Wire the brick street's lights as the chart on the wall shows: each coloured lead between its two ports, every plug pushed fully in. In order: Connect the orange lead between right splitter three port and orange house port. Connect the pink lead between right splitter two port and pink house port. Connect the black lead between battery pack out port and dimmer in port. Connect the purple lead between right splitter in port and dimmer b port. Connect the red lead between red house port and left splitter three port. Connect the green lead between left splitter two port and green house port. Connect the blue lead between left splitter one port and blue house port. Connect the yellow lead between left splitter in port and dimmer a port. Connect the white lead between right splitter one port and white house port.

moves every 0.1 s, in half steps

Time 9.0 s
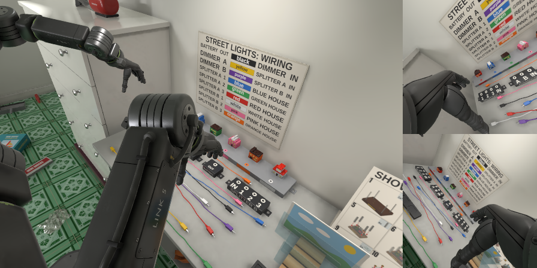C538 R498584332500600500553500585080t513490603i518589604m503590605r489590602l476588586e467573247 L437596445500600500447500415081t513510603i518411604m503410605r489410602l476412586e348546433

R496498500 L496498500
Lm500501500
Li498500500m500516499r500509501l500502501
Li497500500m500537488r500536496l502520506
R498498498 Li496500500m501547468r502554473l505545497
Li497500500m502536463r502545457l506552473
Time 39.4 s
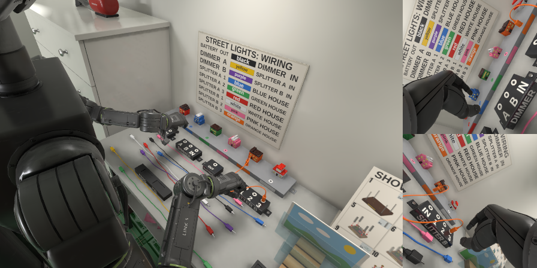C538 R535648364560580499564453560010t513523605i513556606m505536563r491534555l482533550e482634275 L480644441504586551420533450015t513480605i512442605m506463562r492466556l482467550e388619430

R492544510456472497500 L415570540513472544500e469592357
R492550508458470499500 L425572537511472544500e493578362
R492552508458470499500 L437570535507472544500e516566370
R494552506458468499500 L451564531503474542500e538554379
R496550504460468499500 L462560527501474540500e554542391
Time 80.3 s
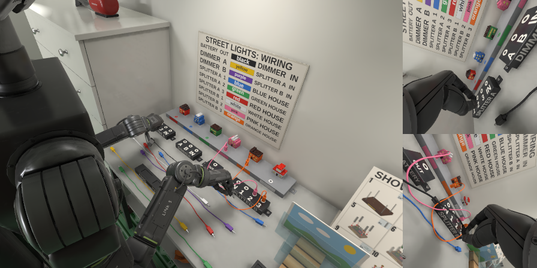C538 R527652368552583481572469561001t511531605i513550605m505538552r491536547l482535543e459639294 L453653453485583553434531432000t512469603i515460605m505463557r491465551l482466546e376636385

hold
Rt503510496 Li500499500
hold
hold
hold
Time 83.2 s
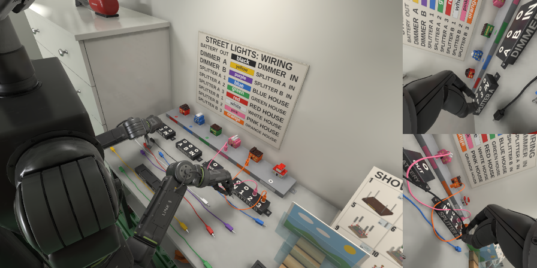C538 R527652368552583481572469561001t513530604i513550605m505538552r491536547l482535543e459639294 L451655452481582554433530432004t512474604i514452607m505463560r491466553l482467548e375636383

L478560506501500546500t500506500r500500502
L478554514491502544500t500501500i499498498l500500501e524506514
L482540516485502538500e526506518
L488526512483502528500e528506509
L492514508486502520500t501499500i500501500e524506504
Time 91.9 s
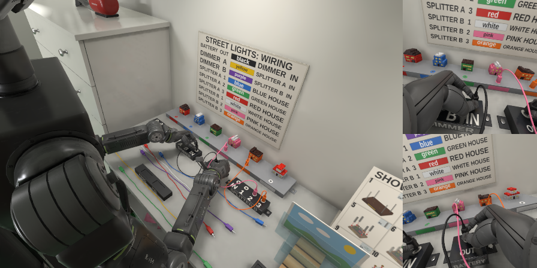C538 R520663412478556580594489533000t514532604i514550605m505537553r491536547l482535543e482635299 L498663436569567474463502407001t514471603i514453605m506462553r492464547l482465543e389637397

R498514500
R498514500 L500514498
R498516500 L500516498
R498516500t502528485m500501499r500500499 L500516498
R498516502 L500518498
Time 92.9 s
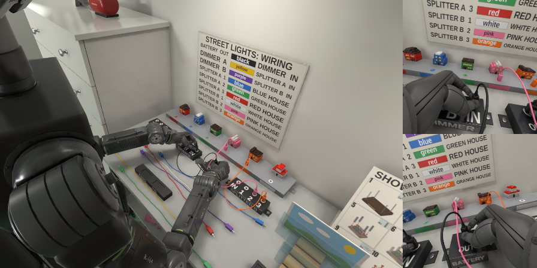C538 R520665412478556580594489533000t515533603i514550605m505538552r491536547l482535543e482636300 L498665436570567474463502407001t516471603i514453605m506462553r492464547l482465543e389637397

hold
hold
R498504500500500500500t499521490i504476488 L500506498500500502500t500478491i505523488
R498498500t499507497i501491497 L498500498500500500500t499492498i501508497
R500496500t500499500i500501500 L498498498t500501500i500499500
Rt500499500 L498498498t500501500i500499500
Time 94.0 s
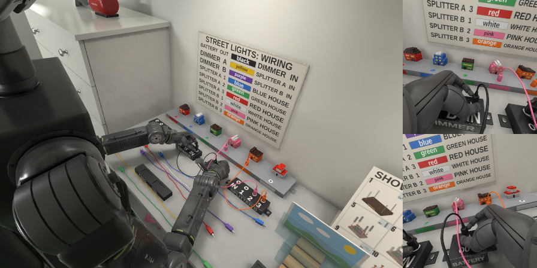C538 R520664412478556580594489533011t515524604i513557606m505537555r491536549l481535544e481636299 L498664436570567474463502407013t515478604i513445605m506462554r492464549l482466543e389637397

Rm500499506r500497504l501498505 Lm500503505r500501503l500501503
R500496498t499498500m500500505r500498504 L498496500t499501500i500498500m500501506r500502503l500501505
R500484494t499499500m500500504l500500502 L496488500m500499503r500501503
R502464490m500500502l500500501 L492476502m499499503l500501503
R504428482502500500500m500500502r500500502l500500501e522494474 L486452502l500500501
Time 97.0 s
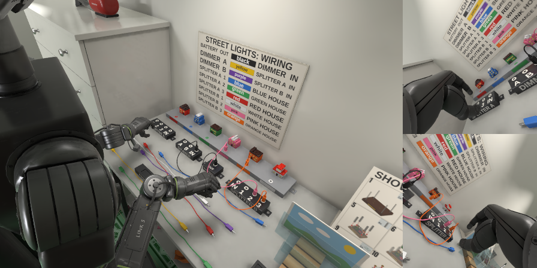C538 R514643361566575505567438542014t513521605i513558606m506537563r491533555l482533549e456637275 L449646438523581554457559432015t513480604i513441605m505464562r492467556l482467550e358628372

R537524467450504509500e496504520 L462512483511492552500
R535534467450502513500e498504520 L468520481507494552500
R533544469450500515500 L476530480503496552500
R533552471450496517500 L482540480501498552500
R532560473452494521500 L488550482497498552500
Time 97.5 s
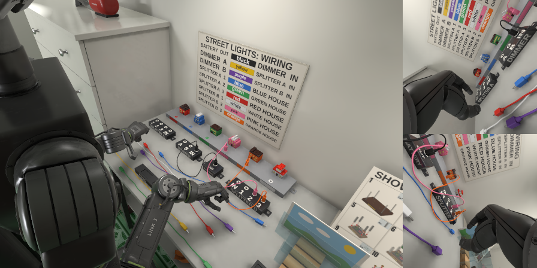C538 R522652354560576475571464560014t513521605i513558606m506537563r491533555l482533549e457638279 L441651435490580559440542432015t513480604i513441605m505464562r492467556l482467550e359628371

R530562475454492523500 L490558484493500552500
R524560480456490525500 L494560488489502552500
R520554482460490523500 L496558492485506550500
R516546486466490521500 L500550496483508548500e540520511
R514536488474492516500e510502512 L500540498483508542500e538518509
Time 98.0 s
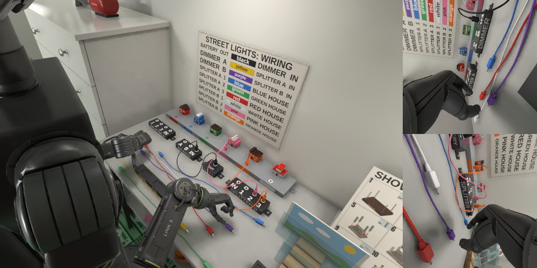C538 R526663350551575458570493571014t513521605i513558606m506537563r491533555l482533549e463638281 L439662433464576554428514432015t513480604i513441605m505464562r492467556l482467550e365632372

R510526492e496502512 L502528500487506532500
R506518494492498506500e486502510 L502520500490504522500
R502510496e486502506
hold
hold
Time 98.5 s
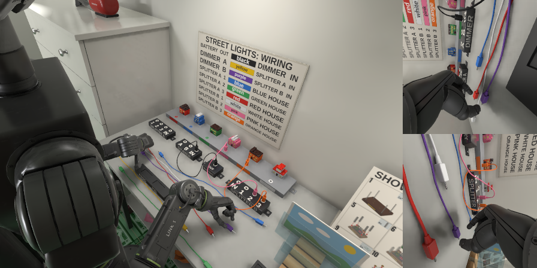C538 R527666349548575454569499572014t513521605i513558606m506537563r491533555l482533549e462639283 L439666433456574550425501433015t513480604i513441605m505464562r492467556l482467550e370634374

R498500498
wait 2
R498504500 L498504498500502500500
R498508500498498500500 L498510498
R498514498 L498516498
R500518498 L498520498498502500500
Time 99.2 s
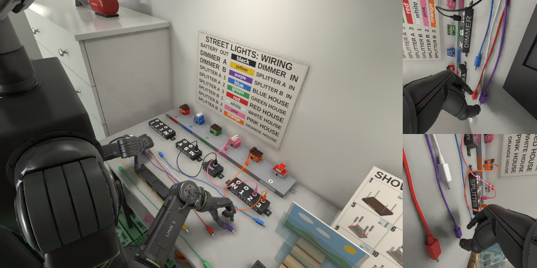C538 R527667349549574454569500573014t513521605i513558606m506537563r491533555l482533549e462639282 L439667433456574551425501434015t513480604i513441605m505464562r492467556l482467550e369634374

R500522498 L498524498
R500522500t500503500i500496500 L498524498t499498501i500503500
R500518500t500506500i500494500 L500520498t499496501i500505500
R498512500i501493500 L500514498i500505500
R498508498t500505500i501493500 Lt500495500i500505500
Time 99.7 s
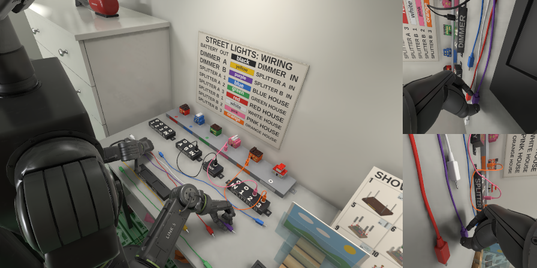C538 R527671349549574454568500573008t513524605i513554606m506537563r491533555l482533549e462639282 L439671433456574550424500434011t513478605i513445606m505464562r492467556l482467550e369634374

Rt500505500i501493500 Lt500494500i500506500
Rt500505500i501493500 Lt500494500i500506500
Rt500502499i500496498 Lt500494500i501506500
Rt501506498i501492497m500500499r500500499 Lt500498499i500503499
Rt501511496i502488495m500500497r500500497l500500498 Lt500493497i501507497m500500499r500500499
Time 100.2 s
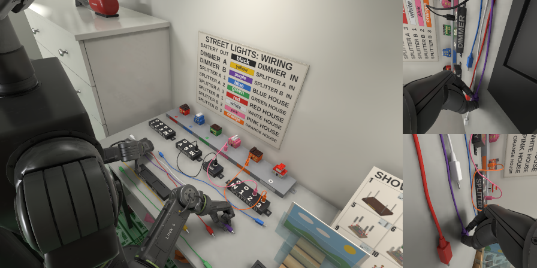C538 R527672348549574454568500573003t512527605i513548606m506537563r491533555l482533549e461639282 L439672433456575550424500435003t513472605i513450606m505463562r492467556l482467550e369634373

Rl501500498 Lt501489496i502511496m500500497r500500497l501500498
Rt501512497i502488496m500500497 L498500500t501488496
Rm500500497r500500498l501501498 Lm500500497
Rr500500498 Lm500500497r500500498l501500498
Lr500500498
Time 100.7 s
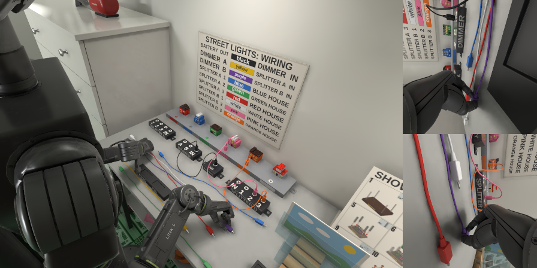C538 R527672348549574454568500573001t512528605i514548606m506537558r492533552l482534546e461639282 L439672433456575550424500435002t512471604i514451606m505463558r492467553l483467548e369634374

Rt502511496m500500497r500500498l500500498 Lm500500497r500500498l500500498
R500500500 L500500500t502490497i501511496r500500498l500500498
hold
Rm500500498r500501498l500500498 L500500502m500500498r499500498l500500498
R500500500
hold
Rm500501499r500501499l500501499 Li502510496m500499498r500499499l500499499
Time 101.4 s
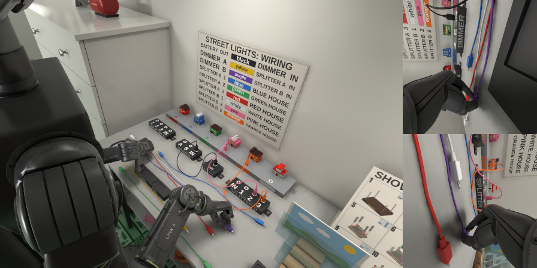C538 R527672348549574454568500573002t513528604i514547606m506537554r492534548l482534543e461639282 L439672433456575550424500435002t513471604i513452605m505463554r492467549l482467544e369634374

hold
hold
R500484500504502500500 L498484498500502496500
R500464500510502498500i502489496r500501499 L498464498500502492500r500499499l500499499
R498434498522504494500 L500434500498506480500
R496410498534506489500 L502410500495510470500
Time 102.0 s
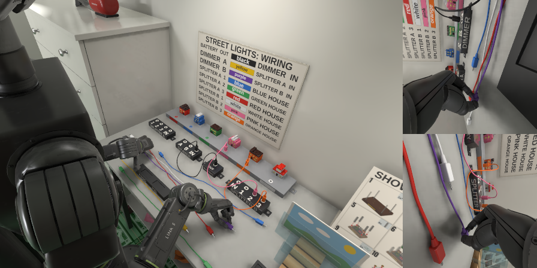C538 R527667349549576457569496572002t513528604i514547606m506538553r492536547l482535543e461639281 L440667433460576550424503435002t513471604i514451605m505462553r492465547l482465543e367633374

R494394498544508489500 L510394500491512460500e466484501
R492388500548508491500 L520388502489514456500r500499500e480490496
R490394506550508493500 L532394505487514456500
R488406510552506495500 L546404507485512456500
R492426520554506497500 L558426511481512458500
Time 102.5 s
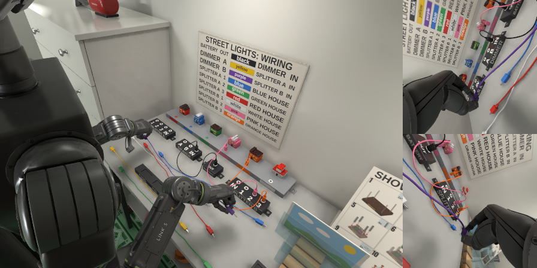C538 R526647350551584480572471563002t513528604i514547606m506538553r492536547l482535543e457638278 L445647433487588546422520441002t513471604i514452605m505462553r492464547l482465542e364631375

R497448528554504499500e500498490 L568446513477512458500
R503468538552502503500e520498490 L574466515475510460500
R509484546552502507500e540498487 L578482515473508460500
R517494554552500511500e546498497 L582492514469508463500
R523498560552500515500e538502511 L582496516467506465500e547512547
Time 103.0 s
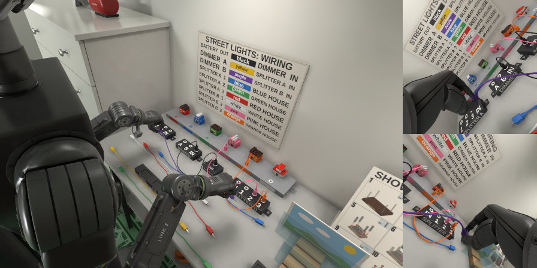C538 R526641358549587507574454549002t513528604i514547606m506538553r492536547l482535543e460638277 L459641436512594533424530442002t513471604i514452605m505462553r492464547l482465542e372635383

R529498563550500519500e538502523 L582498518465504467500e549510551
R531498565548500523500e546502525 L582498518463504467500e555510545
R533498565547500527500e547500529 L582500518461502469500e561510535
R533500565545500529500e545500535 L580500519461500471500
R535500563543500531500e555496531 L576500521459498473500
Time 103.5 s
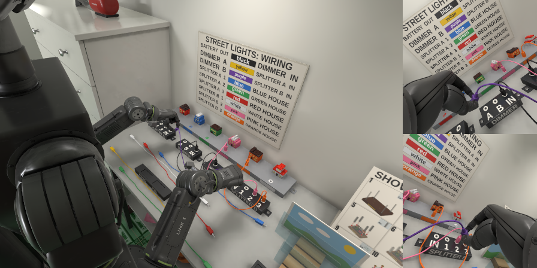C538 R532641373535586538582453532002t513528604i514547606m506538553r492536547l482535543e468638283 L478641439536593507430531435002t513471604i514452605m505462553r492464547l482465542e384637391

R537500561541500533500e557494531 L570500523460496475500
R541498557539500537500 L560500525458496477500
R545500553537500539500 L550502525458494479500e543496529
R543502545535502543500 L536504523456492479500t502489497e531496527
R539506539531502543500 L524508522456492481500
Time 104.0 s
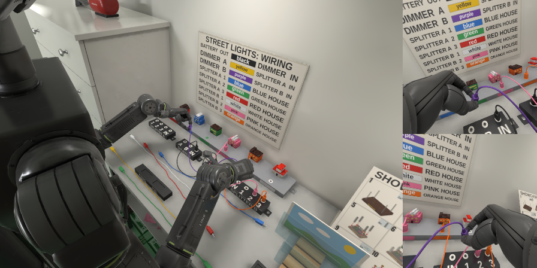C538 R539641385514579559592468521002t513528604i514547606m506538553r492536547l482535543e478637290 L490641443550585482437522426002t513471604i514452605m505462553r492464547l482465542e394637397

R535518529529504545500e538490521 L514520516456490483500
R528534521525504546500e536488511 L506536512456490485500e502498508
R520558510521506544500t503511497e528490497 L502558506458490487500e488496508
R512574504517506538500e514494496 L498576504464492489500
R504572500510504526500 L496574502474494492500
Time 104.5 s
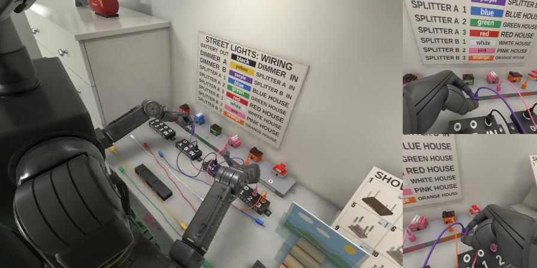C538 R544649391493569572599494515002t514528604i514547606m506538553r492536547l482535543e484635292 L493649445560571462443504418002t513471605i514451605m505462553r492464547l482465542e394637399

R502558498506502514500 L496560500
R500536498 L498536500
Rt499512496i501488495 L498518498
hold
hold
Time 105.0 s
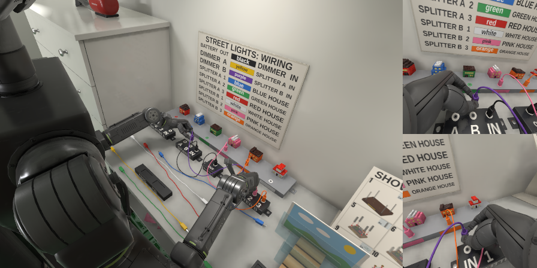C538 R544656391490567574599500514002t512528604i513547606m506538553r492536547l482535543e484635292 L492656445562567459444500417002t513471605i514451605m505462553r492464547l482465542e393637398

R498500498
hold
hold
hold
hold
R494500498500500504500 L496502494498500502500
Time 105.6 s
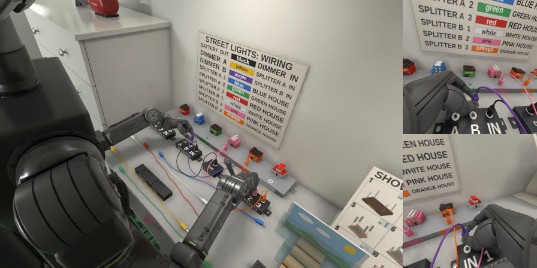C538 R544657391490567574599500514002t512528604i513547606m506538553r492536547l482535543e484635292 L492657445562567459444500417002t513471605i514451605m505462553r492464547l482465542e393637398

R490504496500500508500 L492504490498500504500
R488506494500500510500 L490508486498500504500
R488506494502500508500 L490508488498500504500
R492508496 L492508490
R496508498 L496508494
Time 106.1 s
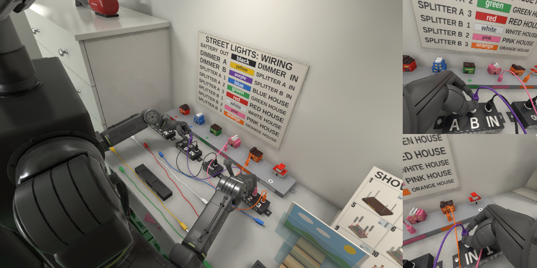C538 R542658390486566574599505514002t512528604i513547606m506538553r492536547l482535543e483635291 L491658443560568458444498417002t513471605i514451605m505462553r492464547l482465542e392637397

R498510498 L498510496
R498510498 L498512498
R498510498 L498510498
R498510498 L498508498
L500506500
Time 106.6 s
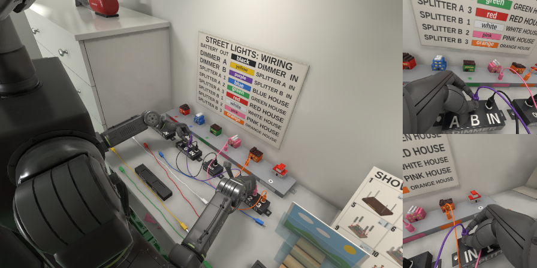C538 R542660390486566574599505514002t512528604i513547606m506538553r492536547l482535543e483635291 L491660443560568458444498417002t513471605i514451605m505462553r492464547l482465542e392637396

hold
hold
hold
L498498498
hold
